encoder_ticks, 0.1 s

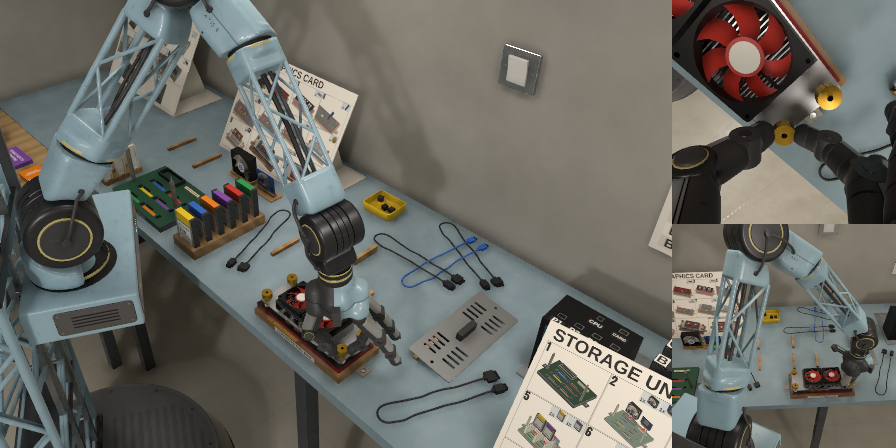R joints -11 32 -49 126 45 36 -52, 521 -259 69, 7 -2 -100, 95 -30 7, 15, tips 0 -20 175, 30 100 175, 0 18 177, -30 98 176. Torso joints 434. Base. Camera 275 -1038 983, 23 76 -61, 96 -28 0
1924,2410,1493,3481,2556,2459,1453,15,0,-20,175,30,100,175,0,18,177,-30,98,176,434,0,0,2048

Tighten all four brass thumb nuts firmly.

1924,2408,1493,3481,2552,2460,1449,16,0,-20,175,30,100,175,0,18,178,-30,97,176,435,0,0,2048
